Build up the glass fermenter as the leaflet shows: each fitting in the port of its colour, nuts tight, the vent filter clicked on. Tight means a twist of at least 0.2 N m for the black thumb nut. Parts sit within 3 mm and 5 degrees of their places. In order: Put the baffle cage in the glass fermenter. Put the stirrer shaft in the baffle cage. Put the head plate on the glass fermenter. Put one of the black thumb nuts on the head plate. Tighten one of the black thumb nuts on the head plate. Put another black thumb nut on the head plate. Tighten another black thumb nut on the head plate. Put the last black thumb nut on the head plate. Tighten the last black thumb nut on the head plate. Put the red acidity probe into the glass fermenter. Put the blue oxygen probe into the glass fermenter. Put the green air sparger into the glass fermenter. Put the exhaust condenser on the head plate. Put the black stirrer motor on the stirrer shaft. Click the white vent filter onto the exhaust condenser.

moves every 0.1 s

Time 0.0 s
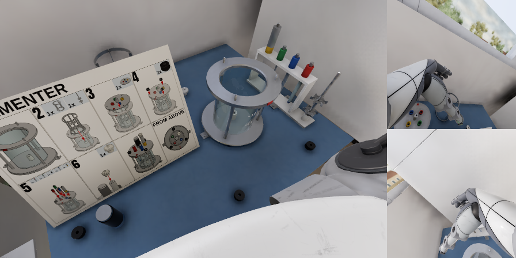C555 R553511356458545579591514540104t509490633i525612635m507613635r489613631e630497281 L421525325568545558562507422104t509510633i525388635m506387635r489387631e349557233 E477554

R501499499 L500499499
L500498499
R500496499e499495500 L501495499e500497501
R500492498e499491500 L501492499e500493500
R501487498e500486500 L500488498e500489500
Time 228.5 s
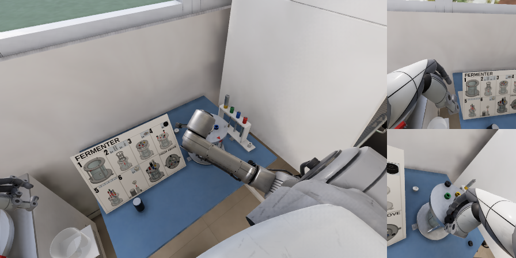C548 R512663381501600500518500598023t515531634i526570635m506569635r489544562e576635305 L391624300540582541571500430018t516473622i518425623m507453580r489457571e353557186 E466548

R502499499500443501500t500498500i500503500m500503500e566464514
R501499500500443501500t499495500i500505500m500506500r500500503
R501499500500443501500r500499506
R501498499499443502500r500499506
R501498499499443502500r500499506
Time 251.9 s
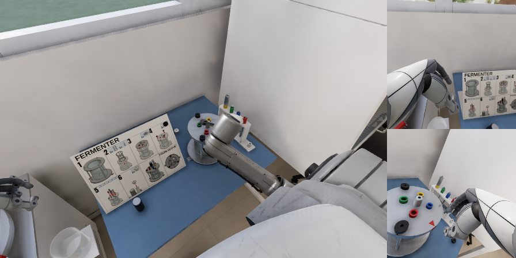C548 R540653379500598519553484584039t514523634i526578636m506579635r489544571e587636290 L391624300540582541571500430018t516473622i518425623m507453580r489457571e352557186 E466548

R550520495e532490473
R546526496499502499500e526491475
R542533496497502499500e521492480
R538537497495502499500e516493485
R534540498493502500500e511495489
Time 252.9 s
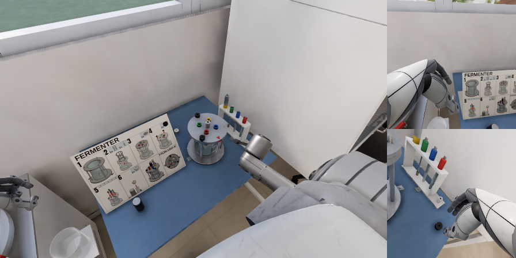C548 R574688376501600503557497582039t514523634i526578636m506579635r489544571e602631276 L391624300540582541572500430018t516473622i518425623m507453580r489457571e352557186 E466548

R502518500498500501500
R501508499
R500501499500500500500
R500499499
hold
hold
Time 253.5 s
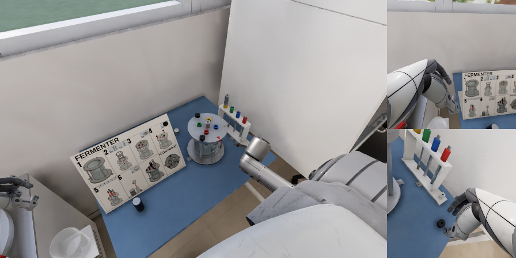C548 R575695377500600500557500582039t514523634i526578636m506579635r489544571e601632277 L391624300540582541571500430018t516473622i518425623m507453580r489457571e352557186 E466548

R501509500
R502519501
R503527501
R502528502
R502524501500500500500
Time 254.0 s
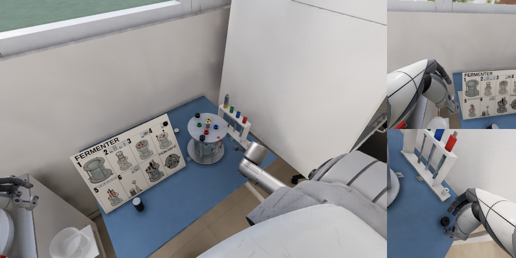C548 R576705377500600500557500582039t514523634i526578636m506579635r489544571e597634278 L391624300540582541572500430018t516473622i518425623m507453580r489457571e352557186 E466548

R501518500t500502500i500497500m500498500e494502505
R501511499t501506500i500494500m500495500
hold
Rt501505500i500494500m500495500
Rt501504500i500494500m500495500
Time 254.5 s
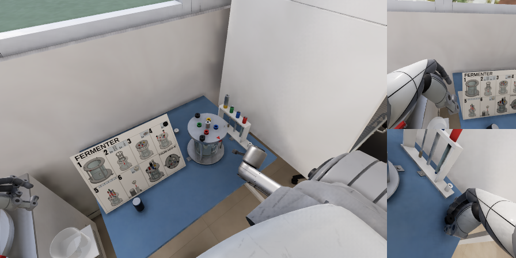C548 R576710378500600500557500582029t515528634i526573636m506574635r489544571e596635279 L391624300540582541572500430018t516473622i518425623m507453580r489457571e352557186 E466548

Rt501504500i500494500m500495500
Rt501504500i500494500m500495500
Rt500499500i500498500m500495500
Rm500495500
R500498499t501505499i499495499m500498499
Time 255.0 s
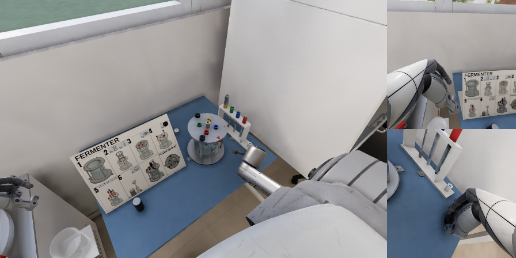C548 R576710378500600500557500582022t515529634i526567636m506567636r489544571e596635279 L391624300540582541571500430018t516473622i518425623m507453580r489457571e352557186 E466548

R500488499t502514497i499492498m500497498r500500498
R501476499t502518495i499491497m500496497r500500497
R501461500t502516496
R500451500t502517495i498490496m500494497r500500497e517489502
R497443502500498500500t502518495i497489496m500493497r500500497e519486507
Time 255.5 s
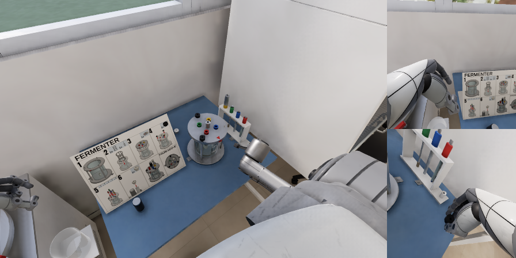C548 R576696378500600500557500582018t515532634i527566636m507567635r489544568e601632278 L391624300540582541571500430018t516473622i518425623m507453580r489457571e352557186 E466548

R494442504499494500500t502520494i497488496m500492497
R489443508499490500500t502520494r500501497
R483445511499486500500t502521493r500501497
R479451514500483500500t502520494e516480525
R477459515500480500500t502520494r500501497
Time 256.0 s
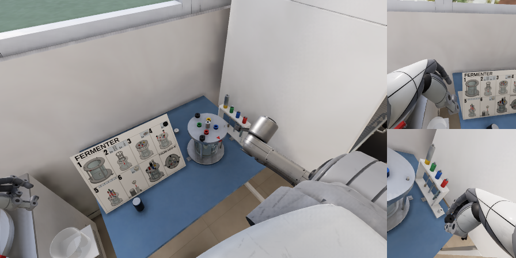C548 R569669382501600500541500591018t516532634i526566636m507567635r489545563e609623285 L391624300540582541571500430018t516473622i518425623m507453580r489457571e352557186 E466548

R476467515499479501500t502520494
R475472515499479501500t502520494r500501498
R476476515500480501500t502520494r500501499
R475479516500480501500t502520494
R475482516500479500500t502520494
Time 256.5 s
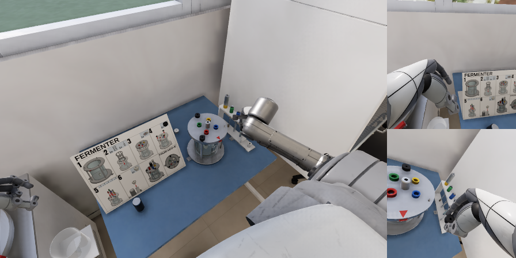C548 R558656389500600500510500600018t515532634i526566636m507567635r489546560e613614298 L391624300540582541572500430018t516473622i518425623m507453580r489457571e352557186 E466548

R475483516500479500500t502520494
R476486515500479501500t502520494
R476488515500479501500t502520494
R476495515501480501500t502520494
R478502515501481501500t502520494
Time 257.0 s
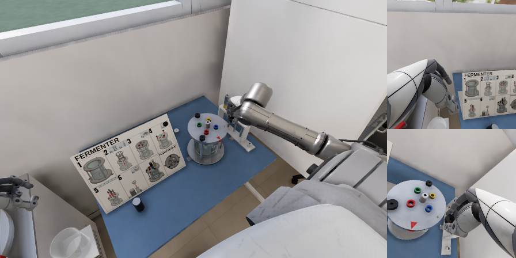C548 R545650397501600499473501596018t515532634i526566636m507567635r489547560e613606310 L391624300540582541572500430018t516473622i518425623m507453580r489457571e352557186 E466548

R485510510500487501500t502520494
R492514504500492501500t502520494
R497511500500487501500t502520494
R500504499500477501500t501514496i499491497m499495498
R501500499500464501500t501515496
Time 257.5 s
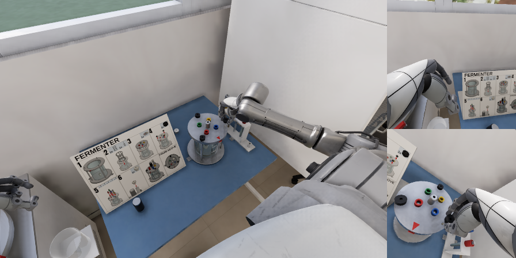C548 R539655401501600499445501583018t515532634i526566636m507567635r489547560e613602315 L391624300540582541571500430018t516473622i518425623m507453580r489457571e352557186 E466548

R501500499500455501500t502518495i498489497m499493498
R502498501500450501500t502520494i497488496m500493497
R502497501500449501500t502520494e486475532
R500496501500448501500t502520494m500492497
R499497499499446501500t502520494
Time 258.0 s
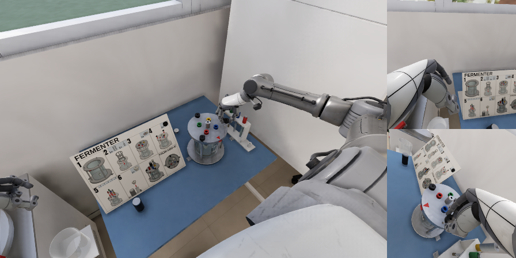C548 R540655401501600501401501513018t516532634i526566636m506567635r489547560e611585329 L391624300540582541572500430018t516473622i518425623m507453580r489457571e352557185 E466548

R499496498499445501500t502520494
R499497498499446500500t501520494
R499497499499454500500t501520494m500493497
R499497499499465499500t501520494
R499498498499480499500t501520494
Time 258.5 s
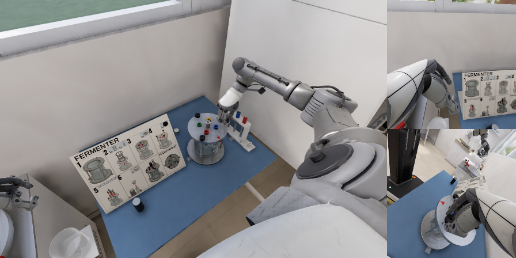C549 R540655401499600501424500435018t516532634i526566636m506567635r489547560e593587342 L391624300540582541572500430018t516473622i518425623m507453580r489457571e352557185 E466548

R500498498499491499500t501520494
Rt501518494
Rt500514496i499490497m500496498
Rt500514496
Rt500514496
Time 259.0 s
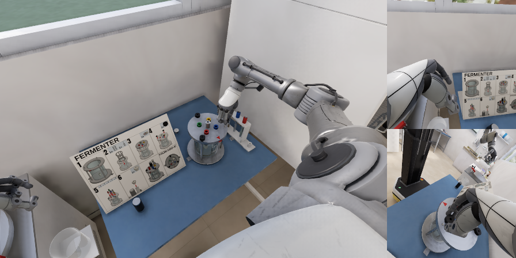C549 R539654401500600500429500429018t515532634i526566636m506567635r489547560e590587344 L391624300540582541572500430018t516473622i518425623m507453580r489457571e352557185 E466548

Rt500514496i498491497m500495498
Rt500514496
Rt500514496
R500498498t500514496
Rt500514496
Rt500514496
R500499498t500514496
Rt500514496
Rt500514496
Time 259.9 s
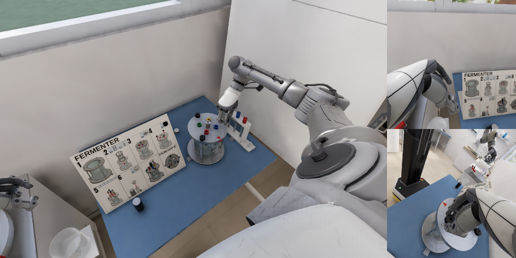C549 R539654400500600500429500429018t515532634i526566636m506567635r489547560e590587344 L391624300540582541571500430018t516473622i518425623m507453580r489457571e352557185 E466548

Rt500514496e493514497
Rt500514496e488525494
Rt501515496i498490497e484529492
Rt501517495i498489496m500494498e482528493
Rt501519494i497488495m500493497e479527494
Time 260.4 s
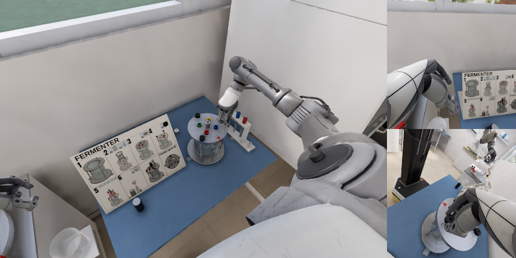C549 R539654401500600500429500429018t516532634i526566636m507567635r489547560e586598341 L391624300540582541572500430018t516473622i518425623m507453580r489457571e352557185 E466548

Rt501520494e480522495
Rt501520494
Rt501520494
Rt501520494
Rt501520494
Rt501520494
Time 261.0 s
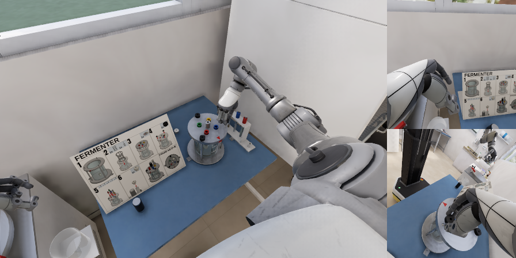C549 R539655400500600500429500429018t516532634i526566635m507567635r489547560e582603339 L391624300540582541571500430018t516473622i518425623m507453580r489457571e352557185 E466548

R500502499t501520494
R501507500t501520494
R501511500t501520494e498498503
R501511500t501520494e499496504
R501510500t501520494e498497503
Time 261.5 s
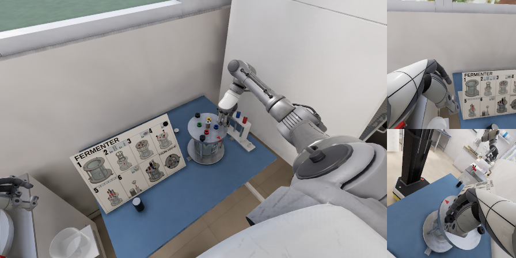C549 R540659401500600500429500429018t516532634i526566635m507567635r489547560e581603340 L391624300540582541571500430018t516473622i518425623m507453580r489457571e352557185 E466548

R500509499t501520494e496499502
R500507499t501520494
Rt501520494
Rt500517495i499489497m500495498
Rt500514496i499491497m500496499
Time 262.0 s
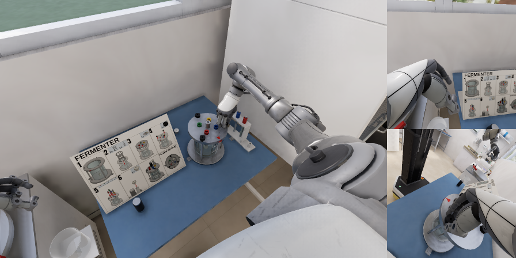C549 R540662401500600500429500429018t516532634i526566636m507567635r489547560e581603340 L391624300540582541572500430018t516473622i518425623m507453580r489457571e352557185 E466548

Rt500514496
Rt501521493i497487496m500492497
R501501499t502528490i497484494m499488495
R501501499500512500500t501514496i498492498m500494498
R501501499500534500500t500499500i500500499m500501500
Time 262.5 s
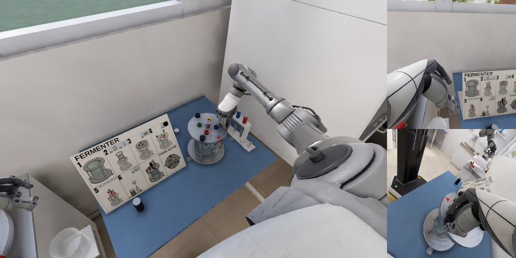C549 R540662401500600500421500438018t516533634i527567636m507567635r489547560e582603339 L391624300540582541571500430018t516473622i518425623m507453580r489457571e353557185 E466548

R502499498501550500500i499500500m501500500
R502499498501556500500i500499500
R502500498501558500500m500498500e524530453
R501500499501558501500t500504500i499497499m499497499r501497511
R501500499501558501500t501508498i498495498m499494497r501497509e503535453
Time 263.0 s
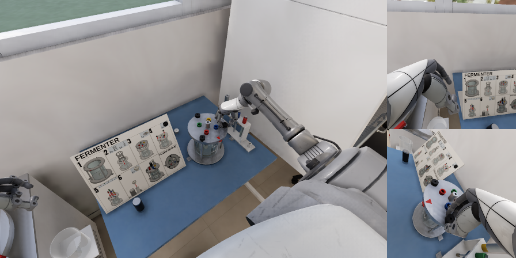C548 R540662401501600499405501532021t515532634i527568636m507570636r489544565e595617318 L391624300540582541571500430018t516473622i518425623m507453580r489457571e352557186 E466548

R501500499501558501500t501511498i498494498m499492497r500499503
R501499499501558500500t501509498m500494498r500500497e472540461
R501499499501558500500t501509498m500494498
R500499499501558499500t500508498r500501497
R500499499501558499500t500506498i499495498m500495498r500501497
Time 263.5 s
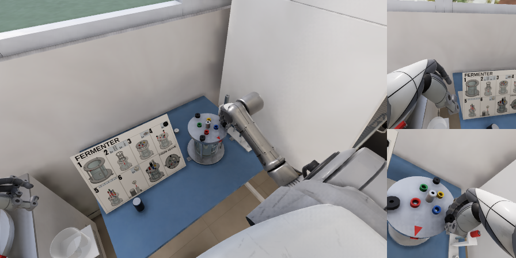C548 R539662401499600499477501597019t516533634i526568636m507569636r489545564e581635300 L391624300540582541572500430018t516473622i518425623m507453580r489457571e353557186 E466548

R501499499501558498500t500505499i499495499
R501499499500558498500t500505499i499496499m500496499r500501498
R501499499500558498500t500507499i498495499r500501499
R500500498500558498500t500507498e445496521
R500499498500547498500t500504499i499498499m500498499e465492523
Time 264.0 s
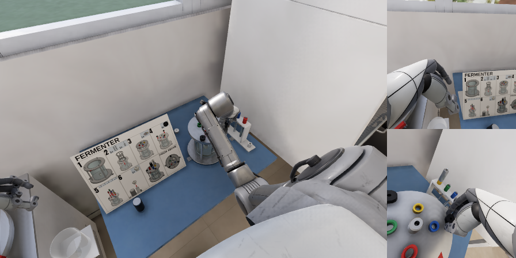C548 R540662401499600500569501572020t516533634i526568636m507569636r489546562e549641302 L391624300540582541572500430018t516473622i518425623m507453580r489457571e353557186 E466548

R501499498500527498500t500499500i501500500m500500499r500499501
R502499498500499499500
R502499498500469499500t500499500i500501500m500501500
R502499499500450500500t500499500e552504484
R502499499500443500500t500498500i500501500m500502500
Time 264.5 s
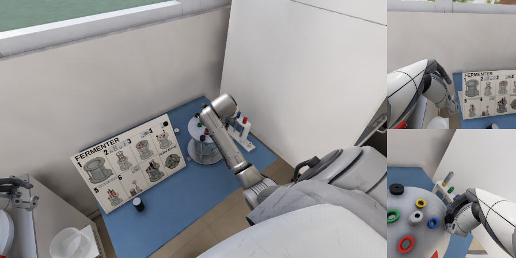C548 R540662401501600499542500591024t515531634i527570636m507571636r489545563e556641301 L391624300540582541571500430018t516473622i518425623m507453580r489457571e353557186 E466548

R502499499500442501500t499495500i500504500m500505500
R501499500500442501500t499495500i499507499m500505500r500499504
R501499500500442502500r500499506
R501498500500442502500i499503500r500499506
R502498499500442502500r500499505
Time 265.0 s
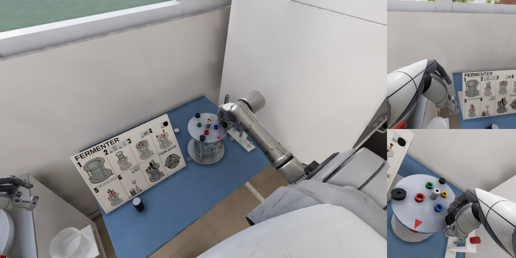C548 R539663401502600499453502588034t514526634i526577635m507576636r489544568e588631303 L391624300540582541571500430018t516473622i518425623m507453580r489457571e352557186 E466548

R502497499500442502500i500499500
R502497500499443503500r500500502e525456540
R500497501499443503500
R499497500499443502500t501504500i500496500m500496500
R499497500499442501500t501505500i500496500m500494500
